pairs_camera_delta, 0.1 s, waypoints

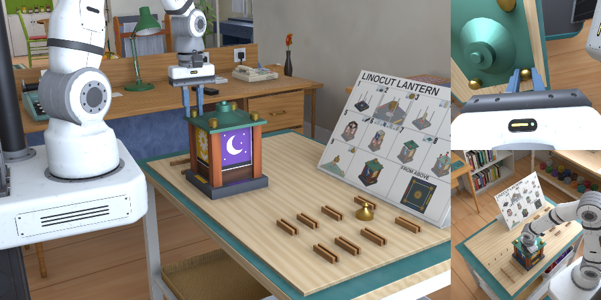R -83 -101 1342, 3 94 33, -94 14 -31, 23. Base. Camera 1368, -3 -94 -33

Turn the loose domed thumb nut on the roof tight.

position x=+0 y=+0 z=-2 rotation rx=-0.1 ry=-0.2 rz=-0.1 grip=+10 | base forward=+0 left=+0 turn_left=+0.0
